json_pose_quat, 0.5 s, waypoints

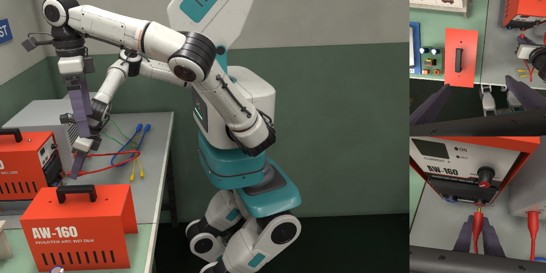R 579 -68 857, 44 -11 -89, -24 -97 0, 20. L 478 175 1146, 0 0 -100, 0 -100 0, 128. Base. Camera 372 995 1484, -21 -86 -46, -97 25 -4
{"right": {"position": [0.579, -0.068, 0.857], "rotation": [0.028, 0.966, -0.117, 0.230], "gripper": 0.020}, "left": {"position": [0.478, 0.175, 1.146], "rotation": [0.000, 1.000, 0.000, 0.000], "gripper": 0.128}, "base": [0.000, 0.000, 0.000]}

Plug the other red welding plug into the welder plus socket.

{"right": {"position": [0.591, -0.071, 0.856], "rotation": [0.028, 0.965, -0.120, 0.231], "gripper": 0.000}}
